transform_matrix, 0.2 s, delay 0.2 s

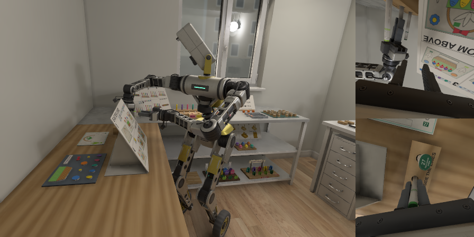R 297 -447 96, 10 -3 -99, -27 -96 0, 12. L 307 -286 177, 39 -92 0, 92 39 0, 34. Base. Camera 1081 583 495, -76 -58 -29, -61 79 4
right matrix: 0.957 -0.272 0.100 0.297 -0.271 -0.962 -0.028 -0.447 0.104 0.000 -0.995 0.096; gripper: 0.012
left matrix: 0.000 0.922 0.388 0.307 -0.002 0.388 -0.922 -0.286 -1.000 -0.001 0.002 0.177; gripper: 0.034
base: 0.000 0.000 0.000

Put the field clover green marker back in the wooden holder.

right matrix: 0.957 -0.273 0.102 0.297 -0.271 -0.962 -0.029 -0.447 0.105 0.000 -0.994 0.093; gripper: 0.032
